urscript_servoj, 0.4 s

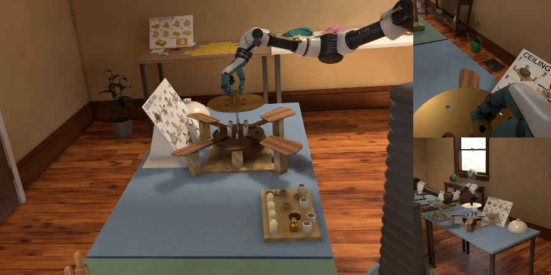R joints 28 59 73 79 -73 -6, 503 -551 1031, 5 35 -93, 100 -4 3, 19, tips 17 30 124, 25 61 125, 8 65 125, -10 43 56, -22 42 51. Torso joints 400. Base. Camera 1173 944 1524, -31 -87 -38, -92 37 -9
servoj([0.4906, 1.0380, 1.2748, 1.3797, -1.2678, -0.1058])
rq_move(205)
set_thumb([0.017, 0.030, 0.124])
set_index([0.025, 0.061, 0.125])
set_middle([0.008, 0.065, 0.125])
set_ring([-0.010, 0.043, 0.056])
set_little([-0.022, 0.042, 0.051])
set_torso([0.400])
set_base([0.000, 0.000, 0.0000])

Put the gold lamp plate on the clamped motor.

servoj([0.4787, 1.0294, 1.2666, 1.3781, -1.2521, -0.1179])
rq_move(245)
set_thumb([0.021, 0.066, 0.107])
set_index([0.021, 0.046, 0.119])
set_middle([0.005, 0.046, 0.116])
set_little([-0.021, 0.042, 0.051])
